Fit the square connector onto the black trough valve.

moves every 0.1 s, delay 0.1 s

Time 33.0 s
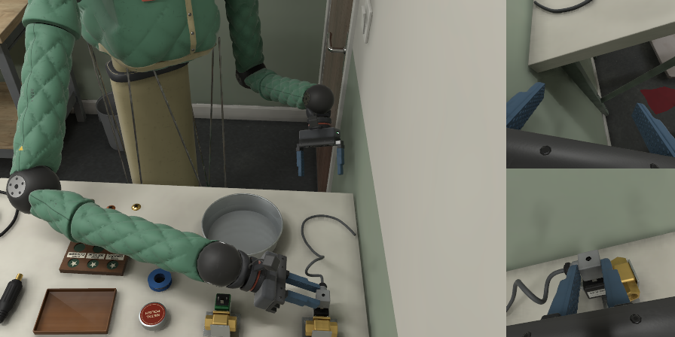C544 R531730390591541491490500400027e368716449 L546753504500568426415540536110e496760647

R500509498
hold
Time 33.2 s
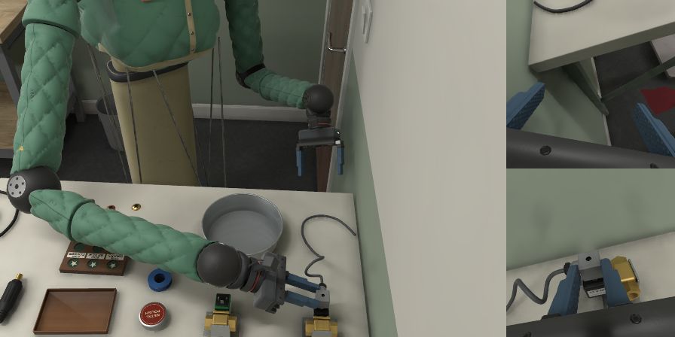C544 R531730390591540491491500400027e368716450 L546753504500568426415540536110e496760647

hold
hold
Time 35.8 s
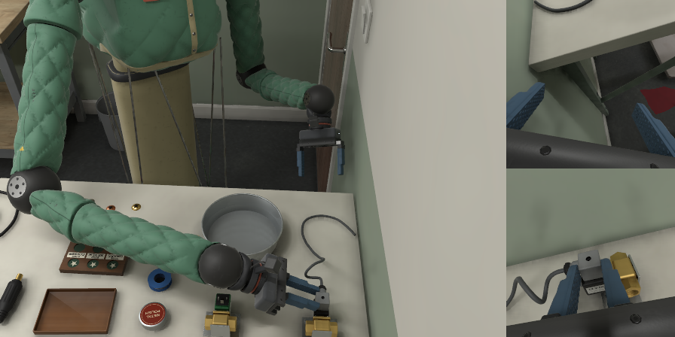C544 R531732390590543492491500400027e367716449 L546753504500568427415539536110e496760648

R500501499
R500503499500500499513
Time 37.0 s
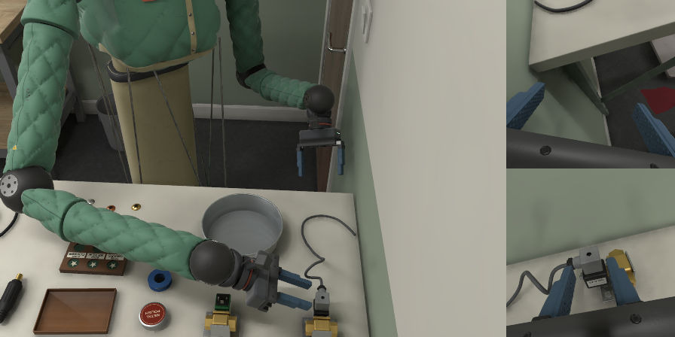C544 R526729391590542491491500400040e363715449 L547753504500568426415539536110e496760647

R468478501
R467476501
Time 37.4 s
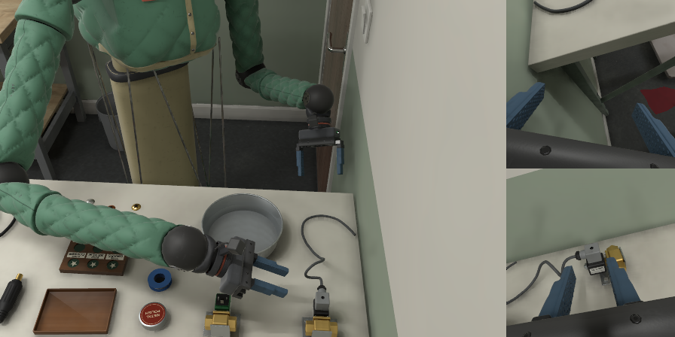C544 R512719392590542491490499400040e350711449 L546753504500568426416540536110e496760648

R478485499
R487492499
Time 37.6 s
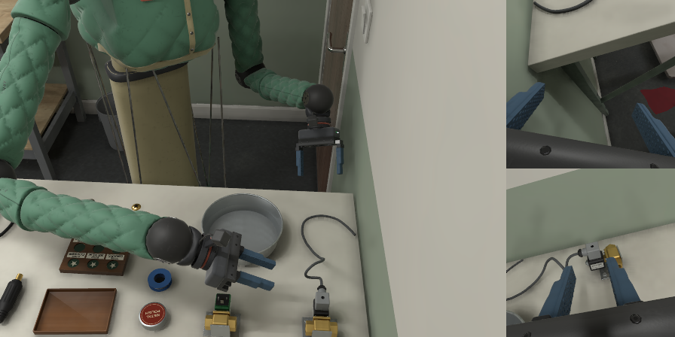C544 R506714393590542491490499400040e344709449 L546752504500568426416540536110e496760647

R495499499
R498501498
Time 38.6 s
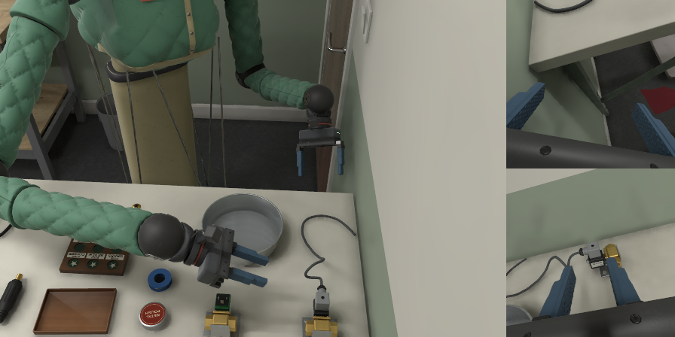C544 R504712393590542491491500400040e341707448 L546753504500568426415539536110e496760647

hold
hold
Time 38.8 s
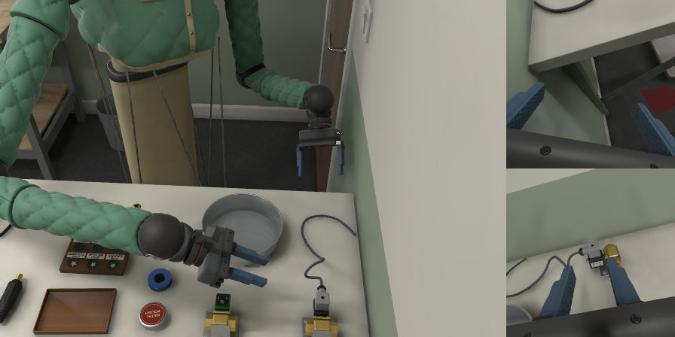C544 R504712393590542491491500400040e341707449 L546753504500568426416539536110e496760647

hold
hold
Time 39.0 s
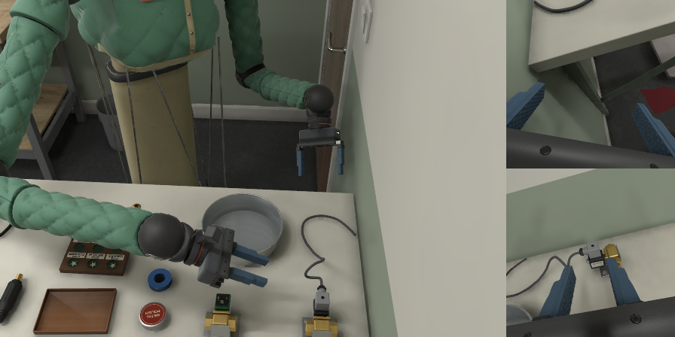C544 R504712393590542491491500400040e341707449 L546753504500568426415539536110e496760647

hold
hold
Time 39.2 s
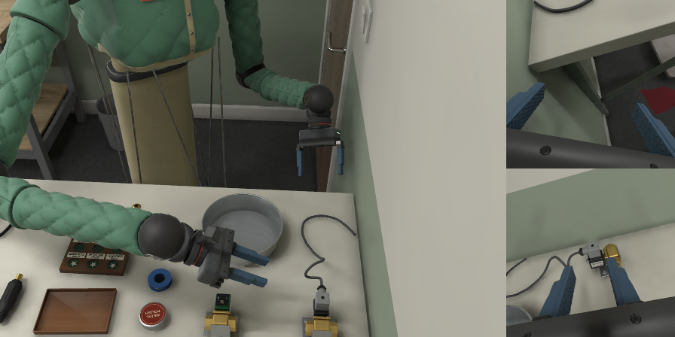C544 R504712393590542491491500400040e341707449 L546753504500568426415539536110e496760647

done
